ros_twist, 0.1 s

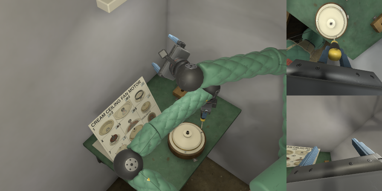R 659 39 1617, 89 -35 -31, -2 -69 72, 110. L 539 -144 1141, 0 0 -100, 54 -84 0, 31. Camera 117 604 2392, 46 -39 -80, -68 -73 -4

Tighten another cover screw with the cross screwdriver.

right_twist: {linear: {x: 0.001, y: 0.007, z: -0.001}, angular: {x: 0.00, y: 0.00, z: 0.00}}
right_gripper: {position: 0.110}
left_twist: {linear: {x: -0.006, y: 0.078, z: 0.040}, angular: {x: 0.00, y: 0.01, z: 1.97}}
left_gripper: {position: 0.020}
